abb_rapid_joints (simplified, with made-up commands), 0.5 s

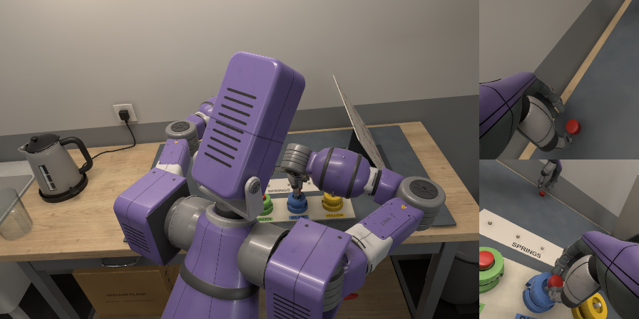R joints 112 26 -81 125 54 -90 76, 442 31 97, 0 0 -100, 94 34 0, 17, tips 15 32 124, 23 64 125, 6 64 125, -10 43 56. L joints 117 37 -92 48 83 -51 14, 729 317 58, 0 0 -100, -100 0 0, 33, tips 15 -23 124, 24 -71 126, 6 -70 125, -10 -40 66. Torso joints 410. Base. Camera -308 -353 855, 63 50 -59, 54 -83 -12
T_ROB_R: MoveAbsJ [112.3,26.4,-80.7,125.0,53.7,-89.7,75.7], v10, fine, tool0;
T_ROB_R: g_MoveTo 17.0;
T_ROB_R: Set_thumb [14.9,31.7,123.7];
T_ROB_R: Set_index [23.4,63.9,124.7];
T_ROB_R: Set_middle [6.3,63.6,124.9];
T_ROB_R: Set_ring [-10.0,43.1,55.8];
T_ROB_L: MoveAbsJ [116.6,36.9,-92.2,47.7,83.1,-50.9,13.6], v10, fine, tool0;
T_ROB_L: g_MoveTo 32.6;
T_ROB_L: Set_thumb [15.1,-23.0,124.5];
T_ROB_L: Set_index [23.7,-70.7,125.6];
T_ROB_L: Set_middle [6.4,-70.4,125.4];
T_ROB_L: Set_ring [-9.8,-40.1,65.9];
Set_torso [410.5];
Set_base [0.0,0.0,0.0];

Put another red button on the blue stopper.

T_ROB_R: MoveAbsJ [111.0,26.3,-81.7,125.1,51.9,-89.1,76.1], v30, fine, tool0;
T_ROB_R: g_MoveTo 2.4;
T_ROB_R: Set_thumb [16.1,42.2,120.9];
T_ROB_R: Set_index [22.9,60.0,123.6];
T_ROB_R: Set_middle [6.1,58.5,123.0];
T_ROB_R: Set_ring [-10.0,43.1,55.7];
T_ROB_L: Set_thumb [15.3,-23.0,124.4];
T_ROB_L: Set_index [23.7,-70.6,124.8];
T_ROB_L: Set_middle [6.4,-70.1,125.4];
T_ROB_L: Set_ring [-9.9,-39.5,65.7];
Set_base [0.0,-0.2,0.0];
